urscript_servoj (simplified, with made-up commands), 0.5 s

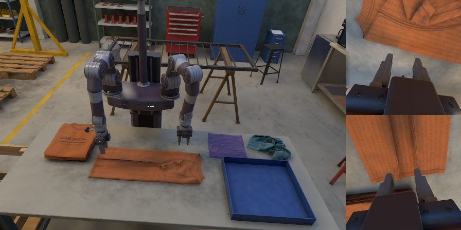R joints 1 26 50 100 -1 4 -90, 349 -198 939, 0 0 -100, 100 0 0, 44. L joints 29 26 51 115 0 -12 -26, 245 289 932, 0 0 -100, 6 -100 0, 44. Torso joints 860. Base. Camera 1363 207 1952, -81 0 -58, -3 100 5
right: servoj([0.0216, 0.4567, 0.8718, 1.7380, -0.0188, 0.0712, -1.5714])
right: rq_move(136)
left: servoj([0.5093, 0.4566, 0.8946, 2.0025, 0.0044, -0.2147, -0.4540])
left: rq_move(137)
set_torso([0.860])
set_base([0.000, 0.000, 0.0000])

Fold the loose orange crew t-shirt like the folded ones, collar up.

right: servoj([0.0249, 0.4527, 0.8737, 1.7437, -0.0177, 0.0661, -1.5761])
left: servoj([0.5118, 0.4531, 0.8974, 2.0074, 0.0015, -0.2204, -0.4537])
set_base([-0.026, 0.097, 0.1879])
